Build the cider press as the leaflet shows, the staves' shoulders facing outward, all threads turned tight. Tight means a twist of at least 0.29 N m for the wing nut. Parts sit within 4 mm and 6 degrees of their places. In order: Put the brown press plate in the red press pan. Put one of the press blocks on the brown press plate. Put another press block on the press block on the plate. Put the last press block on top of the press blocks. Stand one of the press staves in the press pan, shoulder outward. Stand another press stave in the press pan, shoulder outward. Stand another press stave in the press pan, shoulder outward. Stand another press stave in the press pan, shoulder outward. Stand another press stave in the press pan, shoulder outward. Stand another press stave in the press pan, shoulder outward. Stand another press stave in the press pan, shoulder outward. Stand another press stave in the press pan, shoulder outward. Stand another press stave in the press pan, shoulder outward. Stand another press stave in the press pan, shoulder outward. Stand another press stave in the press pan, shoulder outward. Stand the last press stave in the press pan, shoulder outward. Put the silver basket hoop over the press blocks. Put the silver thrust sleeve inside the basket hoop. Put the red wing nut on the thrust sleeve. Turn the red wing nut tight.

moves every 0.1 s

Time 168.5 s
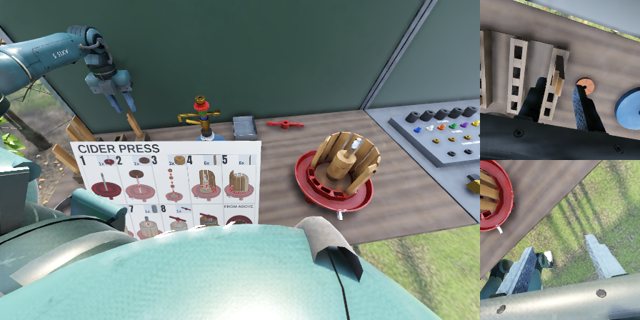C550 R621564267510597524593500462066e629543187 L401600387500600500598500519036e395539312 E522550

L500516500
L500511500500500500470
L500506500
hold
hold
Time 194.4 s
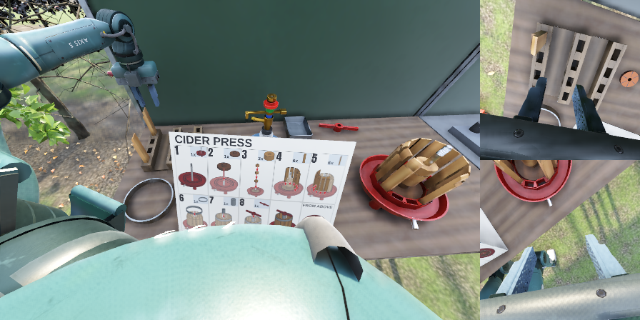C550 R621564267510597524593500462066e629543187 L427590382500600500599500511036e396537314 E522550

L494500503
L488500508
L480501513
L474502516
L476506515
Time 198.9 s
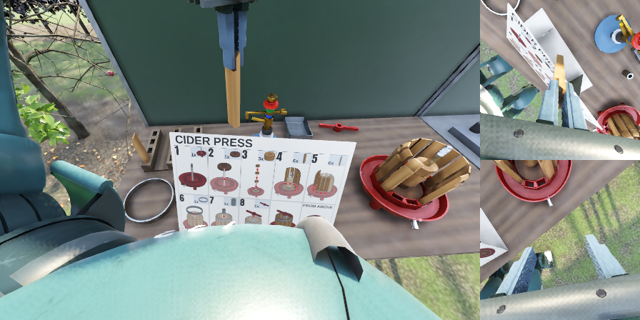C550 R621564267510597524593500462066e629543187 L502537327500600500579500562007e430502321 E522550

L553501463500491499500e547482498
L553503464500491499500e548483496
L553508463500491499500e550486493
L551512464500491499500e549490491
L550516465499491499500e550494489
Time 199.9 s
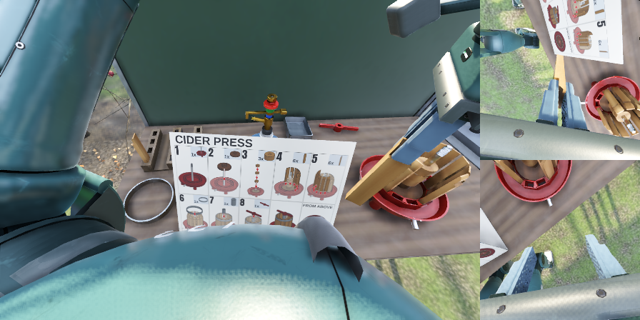C550 R621564267510597524593500462066e629543187 L558550286499600500553500585007e486495308 E522550

L534512477500494499500
L523508486500496499500
L511504495
L503501499
hold
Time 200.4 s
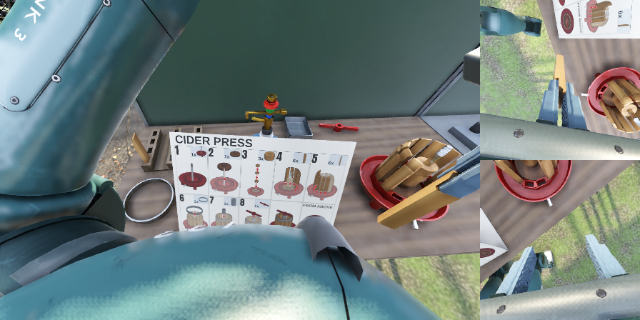C550 R621564267510597524593500462066e629543187 L569554279500600500547500588007e497498302 E522550

hold
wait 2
B501497501
B502494503
B503489506
B505485508
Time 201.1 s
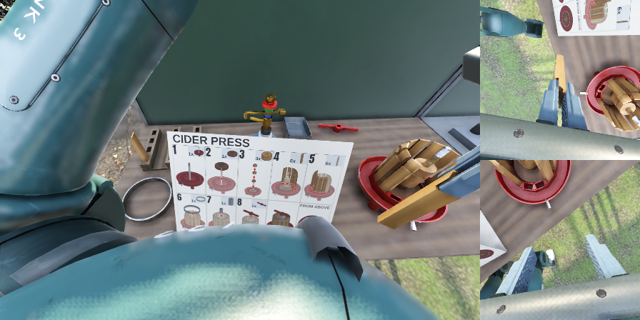C550 R621564267510597524593500462066e628543186 L569554279500600500547500588007e496498302 E522550

B506481510
B508478511
B509474513
B510471515
B510469517
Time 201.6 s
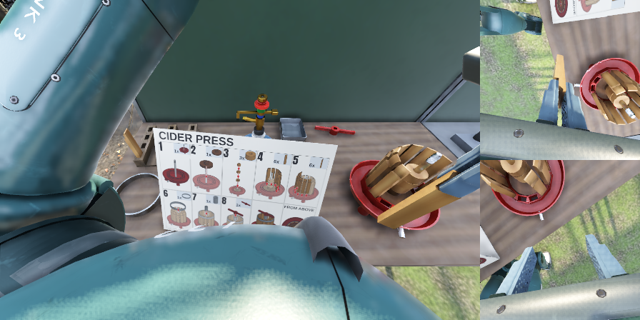C550 R621564267510597524593500462066e627543186 L569554279500600500547500588007e495498302 E522550

B511467517
B512465518
B512464519
B512464519
B512463519
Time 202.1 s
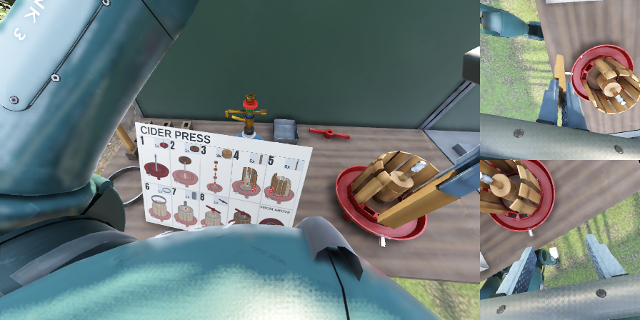C550 R621564267510597524593500462066e627543186 L569554279500600500547500588007e495498302 E522550

B513463520
B513464520
B512465518
B511467517
B510469516
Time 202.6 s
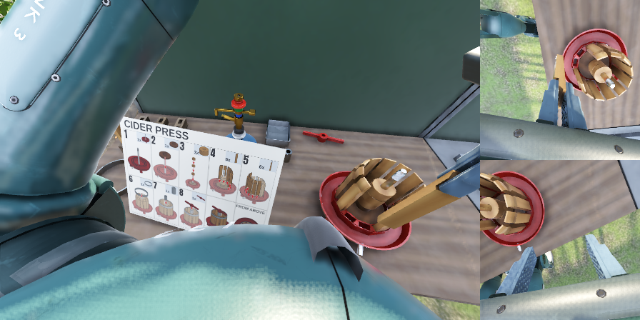C550 R621564267510597524593500462066e629543187 L569554279500600500547500588007e497498302 E522550

B509472515
B508475513
B507478511
B506482510
B505486508
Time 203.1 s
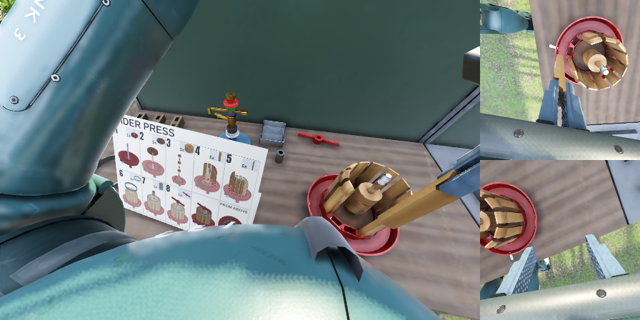C550 R621564267510597524593500462066e628543186 L569554279500600500547500588007e496498302 E522550

B503490505
B502495503
hold
hold
hold
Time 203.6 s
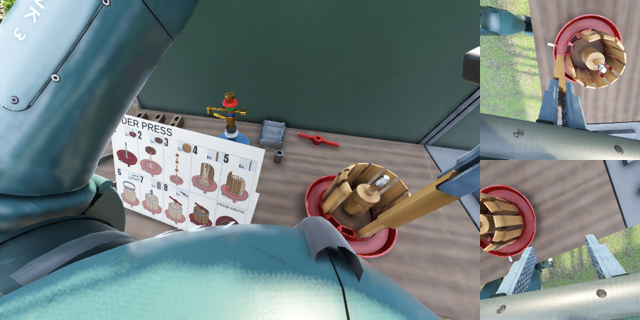C550 R621564267510597524593500462066e629543187 L569554279500600500547500588007e497498302 E522550

hold
hold
hold
L500509500
L500520500
L500535500
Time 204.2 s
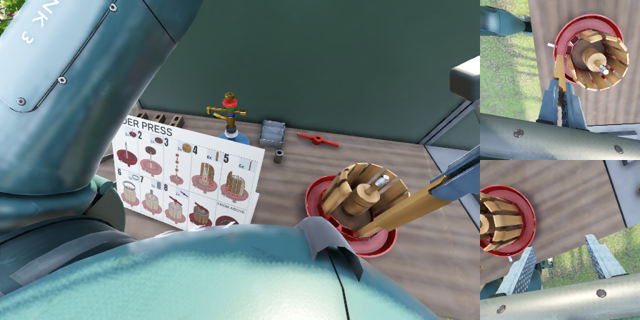C550 R621564267510597524593500462066e629543187 L569558279500600500547500588007e497499303 E522550

L500547501
L501551504
L503549507
L505539509500499500500
L505530510
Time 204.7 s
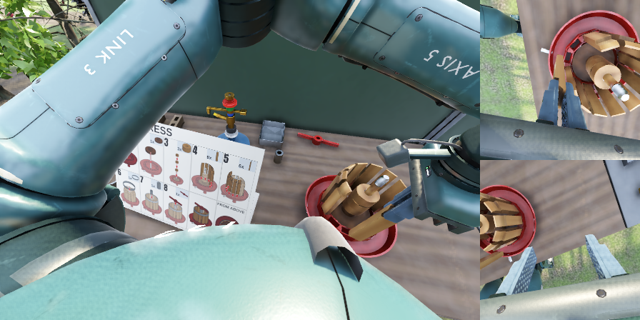C550 R621564267510597524593500462066e629543187 L570584282500600500546500589007e502510307 E522550

L504518508
L502510505
L501504502
hold
L500500500
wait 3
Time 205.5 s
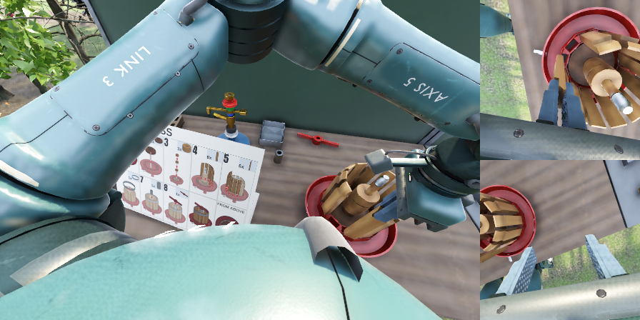C550 R621564267510597524593500462066e629543187 L571589284500600500546500589007e503513308 E522550

L499500500
hold
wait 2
L500500501
L500500502
L501500503
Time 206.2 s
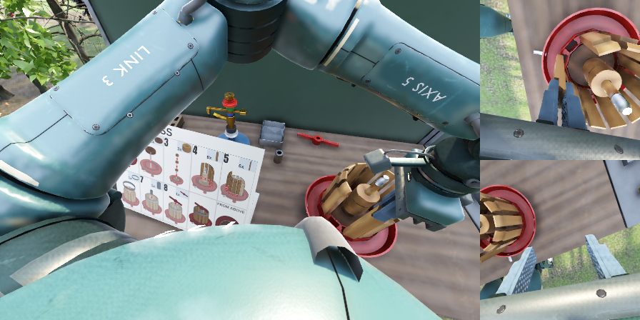C550 R621564267510597524593500462066e629543187 L571589284500600500546500589007e503513308 E522550

L501500504
L501501503
L501501503
L502501503
L502500504
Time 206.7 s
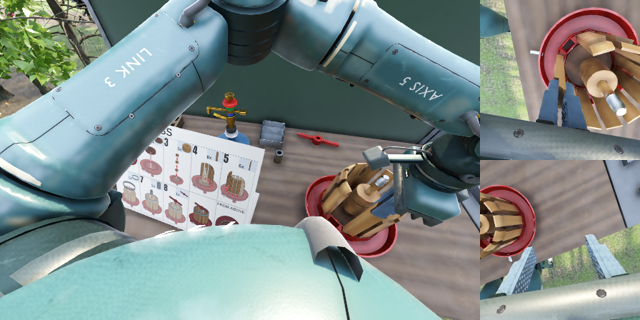C550 R621564267510597524593500462066e629543187 L572590286500600500546500589007e503514308 E522550

L501501503
L500504501
L500505500
L500505499
L500505499
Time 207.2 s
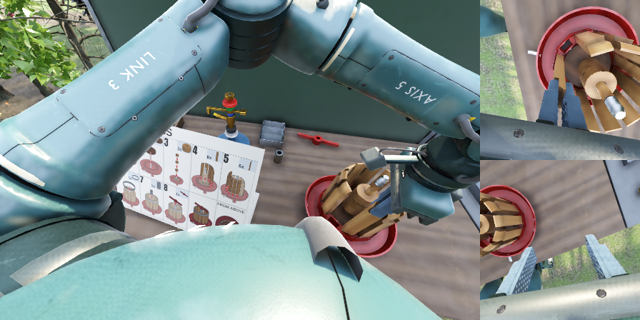C550 R621564267510597524593500462066e629543187 L572591287500600500546500589007e503515308 E522550

L500506500
L499506500
L499506500e501500499
L500506500e501501499
L500505500e502502499
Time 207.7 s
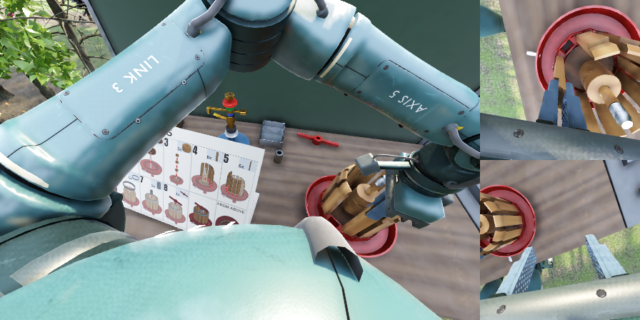C550 R621564267510597524593500462066e629543187 L572595287500600500546500589007e503516309 E522550

L500505500e502502499
L500505500e501502500
L500505500500500500515e501502500
L500504500
hold
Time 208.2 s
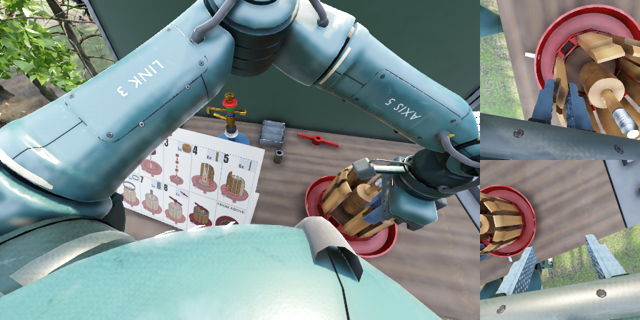C550 R621564267510597524593500462066e629543187 L572597287500600500546500589021e504517308 E522550

hold
hold
hold
hold
hold
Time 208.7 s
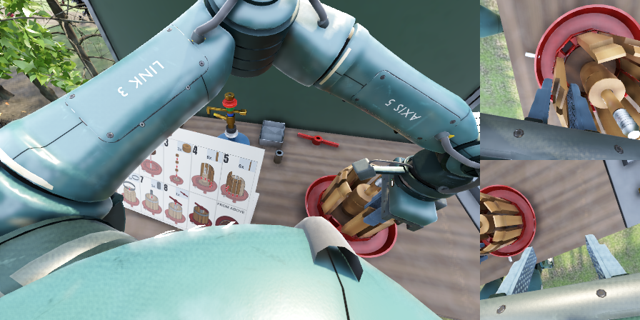C550 R621564267510597524593500462066e629543187 L572597287500600500546500589022e504517308 E522550

L500494500
L499487500500500500514
L497478501
L493472504500498500500
L482472510500494500500
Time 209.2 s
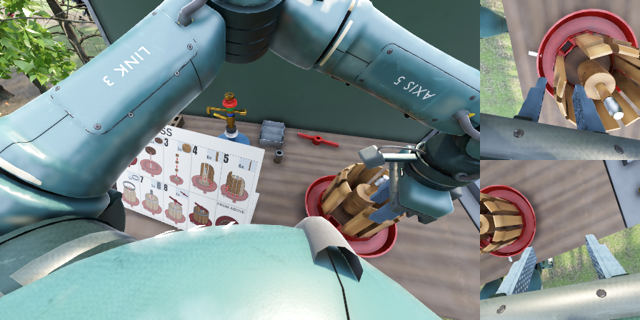C550 R621564267510597524593500462066e629543187 L570589288500600500545499589036e501513309 E522550

L468476516500491500500
L455480523499488500500
L447482527499485500500e448477519
L444484529500484501500
L443484529500484501500
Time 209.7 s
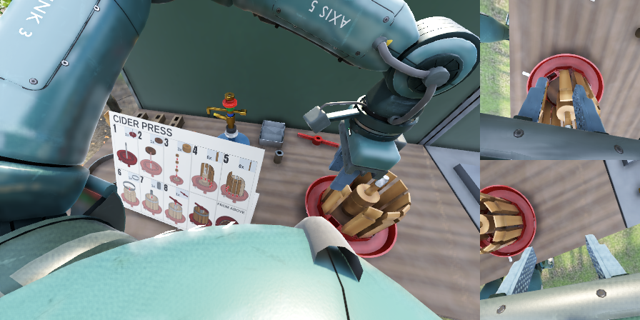C550 R621564267510597524593500462066e629543187 L546577300501600500523500597036e476501318 E522550

L443484529500484501500
L443484529500483501500
L443486529500483501500e438493499
L443489529500484501500e439497495
L443492530500484501500e439503493
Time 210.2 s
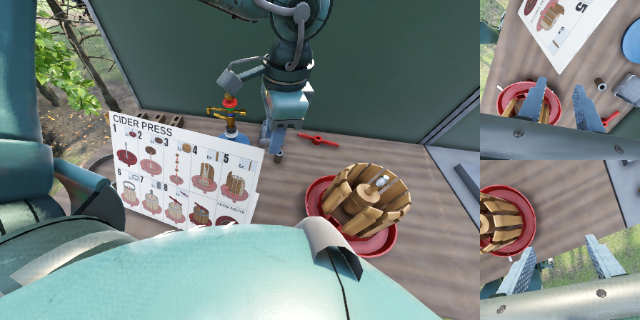C550 R621564267510597524593500462066e629543187 L516569316501600500492500600036e442497320 E522550

L442496530500483501500e441509491
L441499530500483501500e442514489
L442500530500483501500e446517486
L442501530500483501500e449523485
L441501530500483501500e452532486
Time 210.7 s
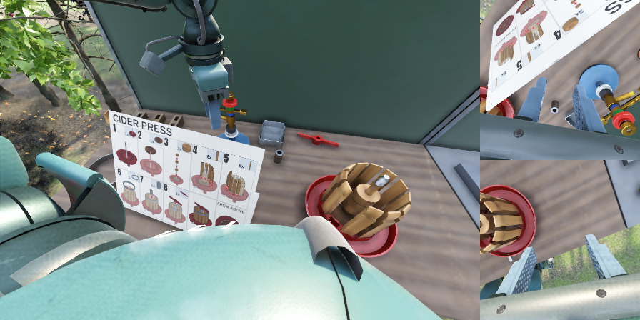C550 R621564267510597524593500462066e629543187 L484568332501600500461500592036e411505314 E522550

L441501531500483501500
L441501531500483501500e463534484
L441502530500483501500
L440504530500483501500
L441506530500484501500
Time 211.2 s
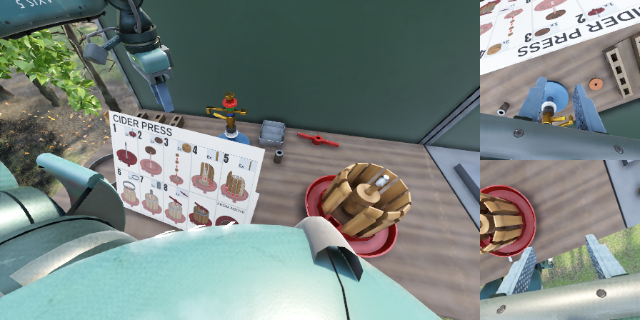C550 R621564267510597524593500462066e629543187 L453568349501600500434501576036e392523305 E522550

L441509531500483501500
L442513530500483502500
L442515530500484502500
L442518529500484501500
L443520529501484501500
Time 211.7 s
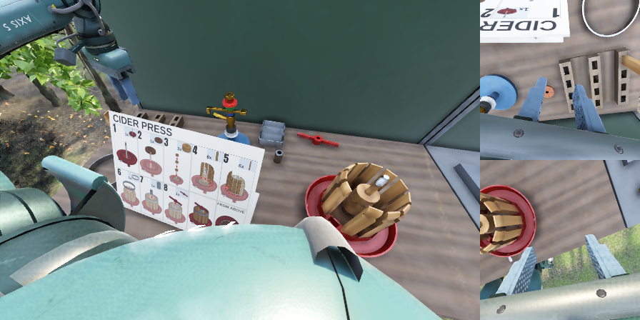C550 R621564267510597524593500462066e629543187 L422575365501600499415501552036e386532300 E522550

L444520528501484501500
L443520528500484501500
L444520528500484501500
L445521528500485501500
L453522524500487502500
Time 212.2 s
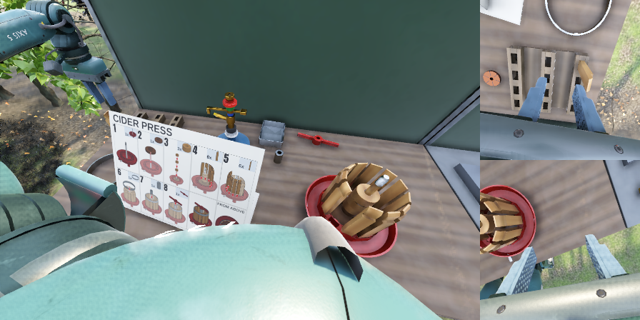C550 R621564267510597524593500462066e629543187 L392586380501600499403501524036e390533305 E522550

L466522518501490502500
L479518511
L490513505501498501500
L497507502
hold
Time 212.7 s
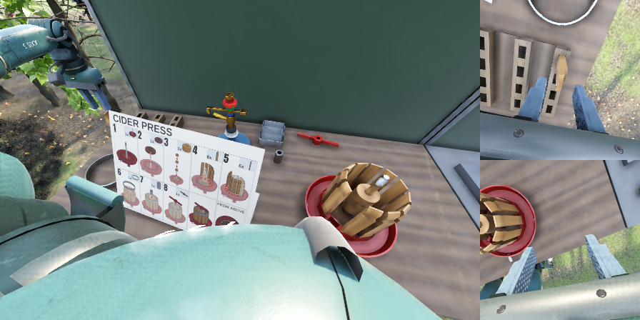C550 R621564267510597524593500462066e629543187 L382595385500600500401500515036e395534311 E522550

hold
hold
L500506500
L500512501
L499518501
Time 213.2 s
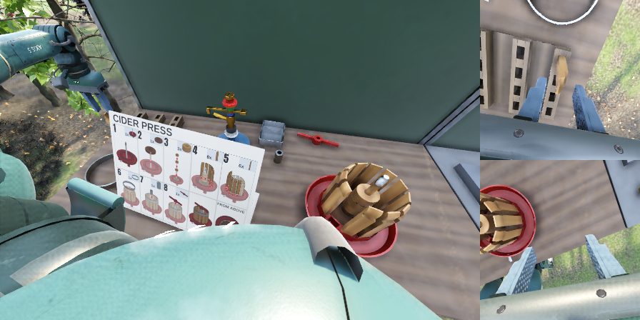C550 R621564267510597524593500462066e629543187 L382598386500600500401500515036e395535312 E522550

L500520501500500500484
L500516500
L500511500500500500467
L500506500
hold
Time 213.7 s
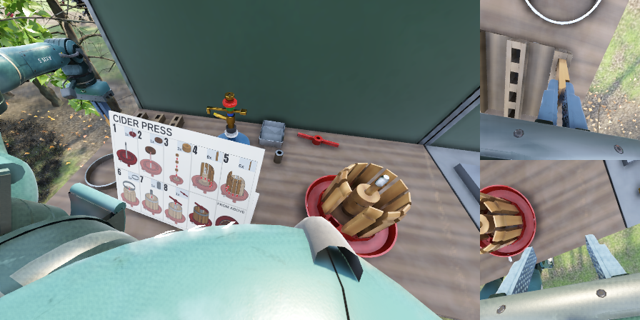C550 R621564267510597524593500462066e629543187 L382605386500600500401500515007e396538313 E522550

hold
L500499500
L500494500
L500488500
L500479500
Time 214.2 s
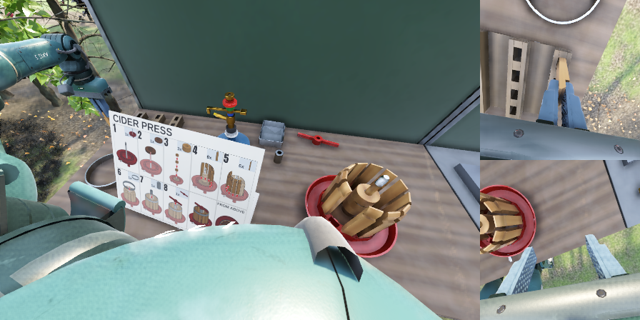C550 R621564267510597524593500462066e629543187 L382601386500600500401500515007e395537312 E522550

L501471500
L507468500
L517470499500499500500
L533476498500497500500
L547482497500495500500
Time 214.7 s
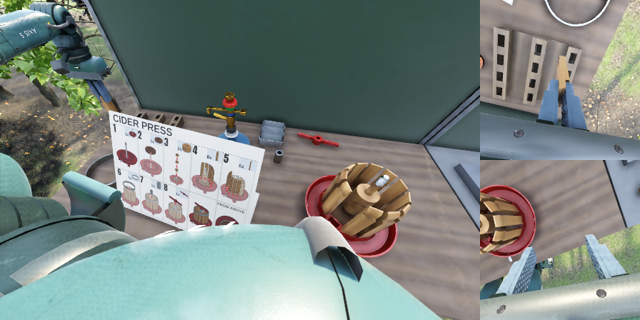C550 R621564267510597524593500462066e629543187 L390587385500600500401500513007e394532310 E522550

L556486495500494500500e499491497
L560487493500494499500e502490500
L560487492500494499500e505491503
L561488490500494499500e508491507
L561487489500494499500
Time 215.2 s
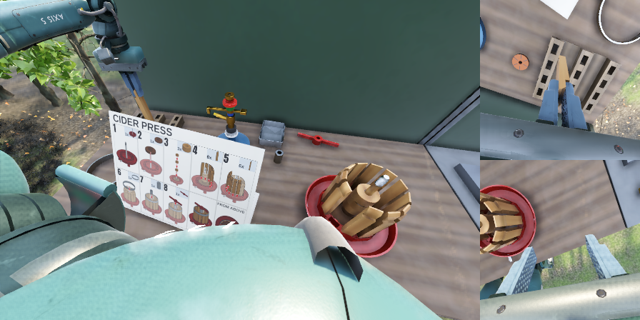C550 R621564267510597524593500462066e629543187 L425579380500600500400500500007e395527310 E522550

L560487487500494500500
L559488485500494500500
L559488483500494499500
L558488481500494499500e519485511
L557487479500494499500e522481511
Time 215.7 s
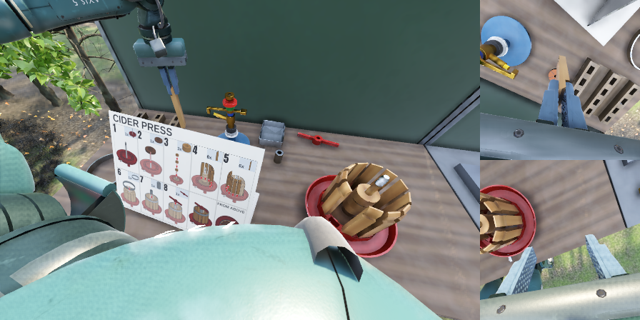C550 R621564267510597524593500462066e629543187 L458572370499600500401499489007e404521316 E522550

L557487477500493499500
L556487476500493499500
L555488474499494500500
L554488472499494500500
L554487469500494499500e532481507
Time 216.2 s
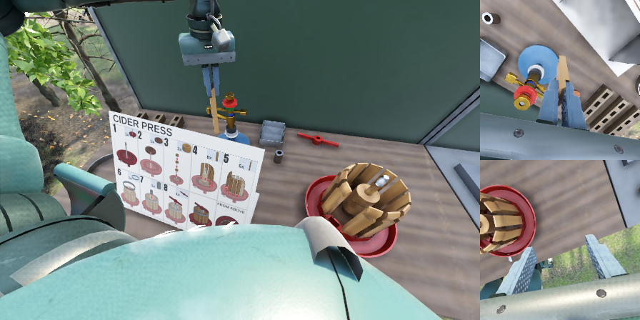C550 R621564267510597524593500462066e629543187 L488565355499600500403499477007e419512322 E522550

L552487468500494499500e533480504
L551487467500493499500
L550487465500493499500
L549488463500494500500
L547491463500494500500
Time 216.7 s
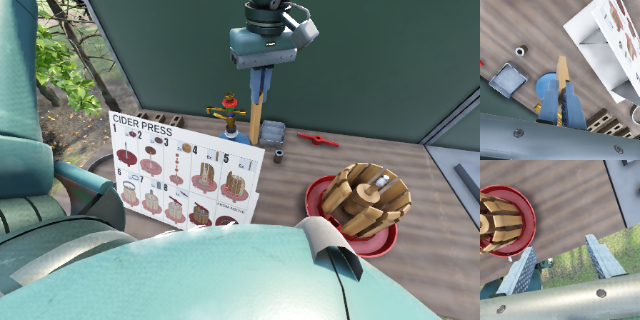C550 R621564267510597524593500462066e629543187 L515559336499600500406499466007e439502323 E522550

L546498462500494499500
L543507461500494499500e540489494
L542516459499495499500
L541522459500495499500
L538524459500495500500
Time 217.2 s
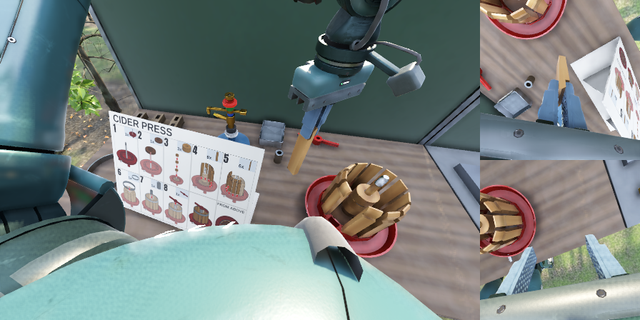C550 R621564267510597524593500462066e629543187 L538566314500600501410500456007e462497320 E522550

L537525457499494500500
L537525456499494499500
L536525458500495499500
L533526467500496499500
L530526479500497500500
